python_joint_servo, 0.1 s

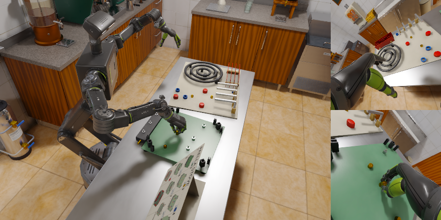R joints 108 70 -116 113 65 -52 49, 497 -311 951, 0 1 -100, 100 8 0, 7, tips 14 34 124, 25 56 126, 6 56 125, -10 43 56, -22 41 51. L joints 102 64 -63 117 82 -98 49, 438 274 1168, 0 0 -100, -100 0 0, 96, tips 15 12 123, 21 -106 124, 4 -106 125, -13 -107 122, -28 -104 102. Torso joints 410. Base. Camera 426 -1293 1948, 0 76 -65, 100 3 3
right.servo_j([1.891, 1.221, -2.020, 1.977, 1.139, -0.907, 0.854])
right.gripper.move(0.007)
right.move_thumb(0.014, 0.034, 0.124)
right.move_index(0.025, 0.056, 0.126)
right.move_middle(0.006, 0.056, 0.125)
right.move_ring(-0.010, 0.043, 0.056)
right.move_little(-0.022, 0.041, 0.051)
left.servo_j([1.778, 1.120, -1.100, 2.034, 1.431, -1.713, 0.858])
left.gripper.move(0.096)
left.move_thumb(0.015, 0.012, 0.123)
left.move_index(0.021, -0.106, 0.124)
left.move_middle(0.004, -0.106, 0.125)
left.move_ring(-0.013, -0.107, 0.122)
left.move_little(-0.028, -0.104, 0.102)
torso.move(0.410)
base.move(0.000, 0.000, 0.000)

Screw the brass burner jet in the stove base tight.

right.servo_j([1.791, 1.136, -1.913, 2.035, 0.947, -1.214, 1.380])
right.gripper.move(0.000)
right.move_thumb(0.020, 0.051, 0.118)
right.move_index(0.021, 0.043, 0.121)
right.move_middle(0.005, 0.045, 0.120)
right.move_ring(-0.011, 0.042, 0.057)
right.move_little(-0.021, 0.041, 0.052)
left.servo_j([1.773, 1.126, -1.101, 2.039, 1.429, -1.707, 0.859])
torso.move(0.413)
